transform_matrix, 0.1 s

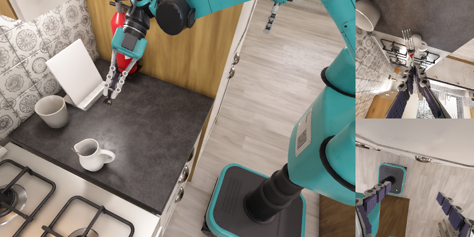R 352 -365 215, 0 0 -100, 0 -100 0, 116. L 690 283 234, 3 76 -65, -88 -29 -37, 7. Camera 375 616 661, 20 -60 -78, -91 -40 7
right matrix: 1.000 -0.001 -0.001 0.352 -0.001 -1.000 -0.002 -0.365 -0.001 0.002 -1.000 0.215; gripper: 0.116
left matrix: 0.471 -0.882 0.028 0.690 -0.586 -0.289 0.757 0.283 -0.660 -0.373 -0.652 0.234; gripper: 0.007

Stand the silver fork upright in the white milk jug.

right matrix: 1.000 -0.001 0.000 0.353 -0.001 -1.000 -0.002 -0.366 0.000 0.002 -1.000 0.215
left matrix: 0.237 -0.967 0.095 0.696 -0.521 -0.044 0.852 0.332 -0.820 -0.252 -0.514 0.263; gripper: 0.000
